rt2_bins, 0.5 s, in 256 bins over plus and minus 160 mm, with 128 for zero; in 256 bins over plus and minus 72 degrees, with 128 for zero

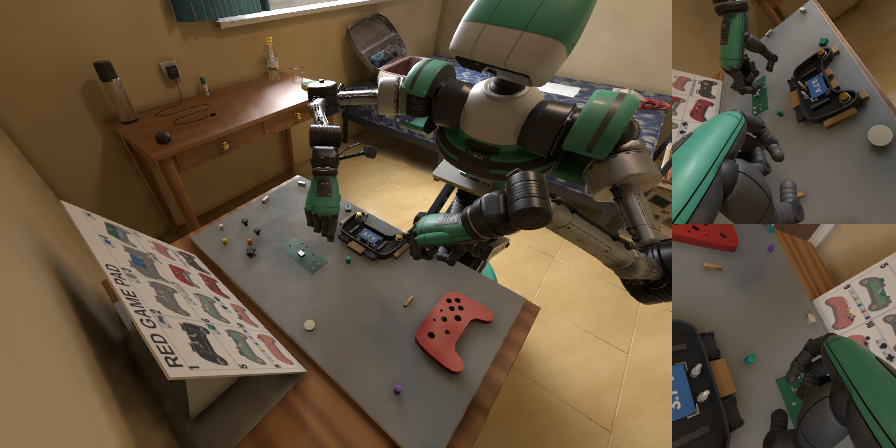R 543 -156 69, 0 0 -100, 77 64 0, 18, tips 17 24 107, 17 69 108, 6 44 74, -10 40 66, -22 39 59. L 504 73 117, 0 0 -100, -18 98 0, 11, tips 18 -29 107, 18 -65 108, 7 -44 74, -10 -40 66, -21 -39 59. Base. Camera 913 213 564, -54 -52 -67, -68 73 -2

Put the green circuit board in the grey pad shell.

0 169 105 121 128 128 82 221 128 131 128 128 126 128 128 128 128 128 128 128 128 128 128 128 128 128 128 128 128 225 128 128 128 128 128 128 128 128 128 128 128 128 128 128 128 128 128 128
